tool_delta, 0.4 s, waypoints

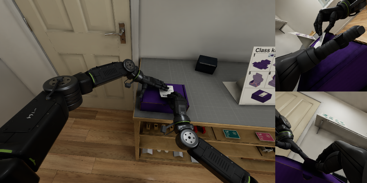R 151 430 378, -21 41 89, 20 -87 45, 0, tips 13 32 104, 18 43 105, 4 45 105, -10 44 101, -23 40 92. L 78 488 459, 23 97 -2, -97 23 11, 81, tips 103 -2 27, 22 -122 80, 4 -130 84, -15 -122 82, -33 -104 70. Base. Head 6 46. Camera 530, 0 72 69, 100 0 0

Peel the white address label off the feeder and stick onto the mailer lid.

R502506499500498500521t500488500i500513500m500510500r500510500l499514500 L501502504497501500500t499501499i500506507m500508508r501508508l500499499 B500500500 E499500
